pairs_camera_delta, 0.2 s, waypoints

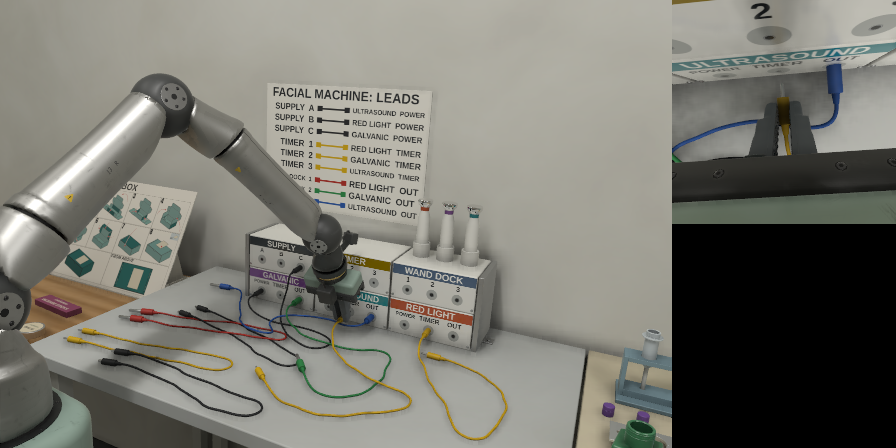R 12 192 1182, 17 77 61, 89 14 -43, 10. Base. Camera 509, 4 -97 -25

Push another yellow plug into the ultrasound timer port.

position x=+0 y=+0 z=+1 grip=-10 | base forward=+0 left=+0 turn_left=+0.0
